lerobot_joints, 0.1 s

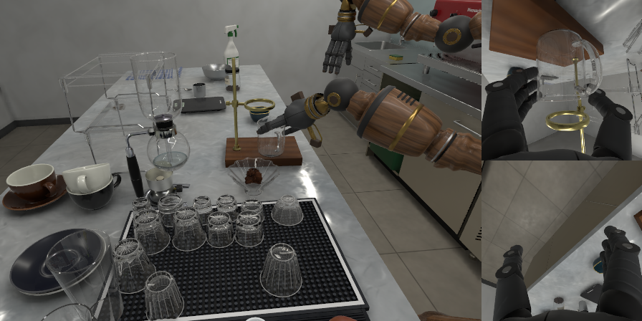R joints 53 0 61 0 -114 -90, 700 -237 214, 0 0 -100, 0 100 0, 126, tips 0 -75 145, 23 74 147, 0 74 147, -23 74 147. L joints 11 -5 96 -1 -52 -104, 692 191 117, 81 -6 -58, 15 98 11, 75, tips 0 47 145, 23 -44 147, 0 -45 147, -23 -42 147. Torso joints 917. Camera 242 855 468, 57 -65 -50, -76 -65 -3
{"right_j1.pos": 52.7, "right_j2.pos": 0.0, "right_j3.pos": 61.5, "right_j4.pos": 0.0, "right_j5.pos": -114.1, "right_j6.pos": -90.1, "right_grip.pos": 100, "right_thumb_x.pos": 0.0, "right_thumb_y.pos": -75.3, "right_thumb_z.pos": 145.1, "right_index_x.pos": 23.0, "right_index_y.pos": 73.6, "right_index_z.pos": 146.7, "right_middle_x.pos": 0.0, "right_middle_y.pos": 73.6, "right_middle_z.pos": 146.7, "right_ring_x.pos": -23.0, "right_ring_y.pos": 73.6, "right_ring_z.pos": 146.7, "left_j1.pos": 10.5, "left_j2.pos": -5.3, "left_j3.pos": 96.4, "left_j4.pos": -0.6, "left_j5.pos": -52.5, "left_j6.pos": -103.6, "left_grip.pos": 59, "left_thumb_x.pos": 0.0, "left_thumb_y.pos": 46.9, "left_thumb_z.pos": 144.9, "left_index_x.pos": 23.0, "left_index_y.pos": -44.0, "left_index_z.pos": 146.6, "left_middle_x.pos": 0.0, "left_middle_y.pos": -45.3, "left_middle_z.pos": 146.6, "left_ring_x.pos": -23.0, "left_ring_y.pos": -42.0, "left_ring_z.pos": 146.6, "t1.pos": 916.8}

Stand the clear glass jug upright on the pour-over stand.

{"right_j1.pos": 52.7, "right_j2.pos": 0.0, "right_j3.pos": 61.4, "right_j4.pos": -0.1, "right_j5.pos": -114.1, "right_j6.pos": -90.0, "right_grip.pos": 100, "right_thumb_x.pos": 0.0, "right_thumb_y.pos": -75.3, "right_thumb_z.pos": 145.1, "right_index_x.pos": 23.0, "right_index_y.pos": 73.6, "right_index_z.pos": 146.8, "right_middle_x.pos": 0.0, "right_middle_y.pos": 73.6, "right_middle_z.pos": 146.8, "right_ring_x.pos": -23.0, "right_ring_y.pos": 73.6, "right_ring_z.pos": 146.8, "left_j1.pos": 14.1, "left_j2.pos": -5.0, "left_j3.pos": 90.7, "left_j4.pos": -1.0, "left_j5.pos": -49.6, "left_j6.pos": -102.5, "left_grip.pos": 47, "left_thumb_x.pos": 0.0, "left_thumb_y.pos": 30.9, "left_thumb_z.pos": 143.3, "left_index_x.pos": 23.0, "left_index_y.pos": -34.4, "left_index_z.pos": 146.0, "left_middle_x.pos": 0.0, "left_middle_y.pos": -35.5, "left_middle_z.pos": 145.9, "left_ring_x.pos": -23.0, "left_ring_y.pos": -32.1, "left_ring_z.pos": 146.0, "t1.pos": 916.8}
